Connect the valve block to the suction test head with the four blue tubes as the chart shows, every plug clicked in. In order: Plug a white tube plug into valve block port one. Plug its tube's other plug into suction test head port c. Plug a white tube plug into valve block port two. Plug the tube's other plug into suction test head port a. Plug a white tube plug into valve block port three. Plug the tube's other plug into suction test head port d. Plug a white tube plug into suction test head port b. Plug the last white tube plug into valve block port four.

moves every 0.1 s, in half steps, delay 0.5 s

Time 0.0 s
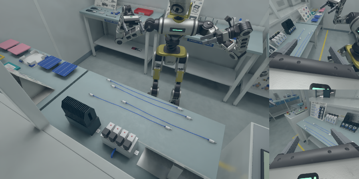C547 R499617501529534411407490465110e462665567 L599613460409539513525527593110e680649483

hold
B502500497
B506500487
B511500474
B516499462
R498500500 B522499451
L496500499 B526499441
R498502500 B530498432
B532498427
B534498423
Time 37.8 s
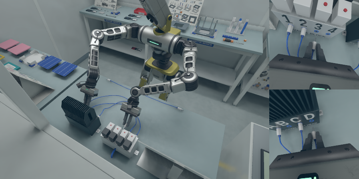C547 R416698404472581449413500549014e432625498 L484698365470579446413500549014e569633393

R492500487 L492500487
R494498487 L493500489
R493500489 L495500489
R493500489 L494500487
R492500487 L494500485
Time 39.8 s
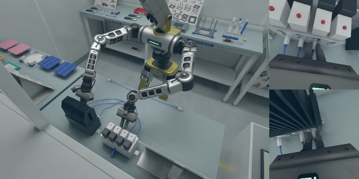C547 R411698395472582450413500549014e436630490 L479698357470579446413500549014e565635394

hold
hold
R503496506502502500500 L505494505500498500500
R509484519 L514484516
R515470534500510500500 L528472528500490500500
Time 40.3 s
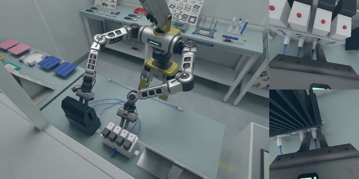C547 R411698395472582449413500549030e436630491 L480698357470579446413500549030e565635394

R521466551500524500500 L547468537502476498500e523474493
R526470562500534500500 L561468541502466498500e525472495
R527476564500538500500 L567476542502462498500e521478497
R527482566500540500504e497462522 L573482540502462498504
R527484570502540500500e499462520 L581486542504462499500
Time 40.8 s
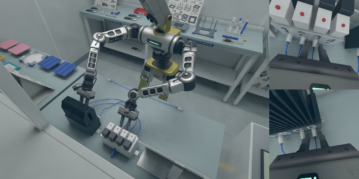C547 R413695399470582451414500551030e434626494 L483695360471579445411500546030e568633393

R528488575502538498505 L587488542504460499505
R530492577502538498500 L591492543504460499500
R529496579500540500504 L593494543502462498504
R531496579500540500500 L597496544502462498500
R531500581502540498504e501484510 L599500544504460499504
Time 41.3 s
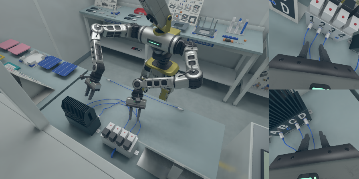C547 R420688416455581463436500577034e432614501 L501688371490580441401500516034e576627392

R531502581502538498500 L601502544504460501500
R531504579502538500504 L601504542502462500504e552504505
R529506579502540500500 L597506542502462498500e552502505
R528508575502540500503 L593508539504460499503
R528510573502540498500 L592512539504460501500
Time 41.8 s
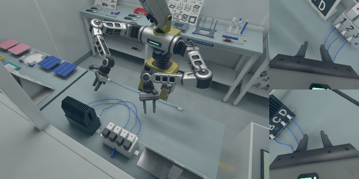C547 R428687437446582480466501594047e431610506 L526687382511582443402500481047e587628391

R527512566502538498500 L588512536504460501500
R524512562502538500500 L580512533502462500500
R522514558500540500500 L571514530502462500500
R521516551500540500500e501510492 L563516525504462501500
R516516543500538500500e501508492 L554516522504464501500
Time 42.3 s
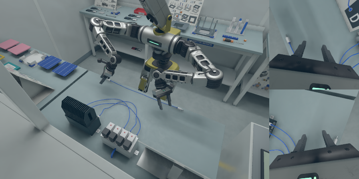C547 R437688459443582503505500600054e430609508 L553689394530583453416499445054e602629393

R513516534502534498500 L544516518502466500500
R509516525502528498500 L532516515502472500500
R506518515500518500500 L521516509500480500500
R505514509500510500500 L511514506500490500500
hold
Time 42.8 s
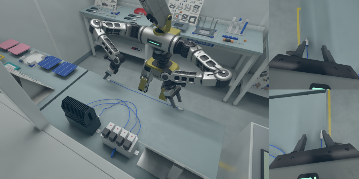C547 R442692471446582520536501593054e430612507 L569692400541585466437500422054e614632397

hold
hold
R500508498500500500491 L498508500500500500491
R500520498500498500480 L498520500500500500480
R500534500 L498532500500498500500
